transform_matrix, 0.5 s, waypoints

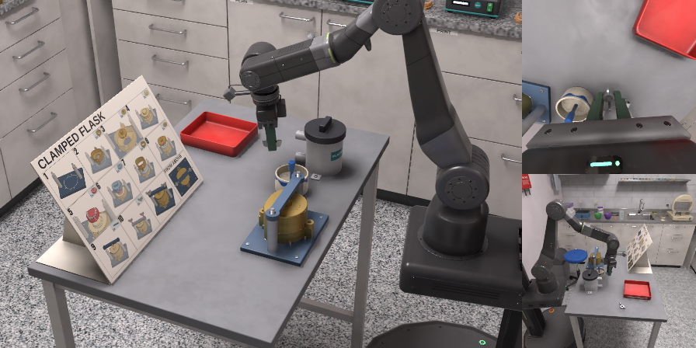R 525 -68 81, -12 -3 -99, 22 -98 0, 20. Camera 141 1516 1063, 21 -81 -55, -97 -25 -1
matrix: 0.968 0.221 -0.118 0.525 0.220 -0.975 -0.027 -0.068 -0.121 0.000 -0.993 0.081; gripper: 0.020

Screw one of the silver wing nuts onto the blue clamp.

matrix: 0.694 0.714 -0.089 0.507 0.710 -0.700 -0.084 -0.002 -0.122 -0.005 -0.993 0.130; gripper: 0.001
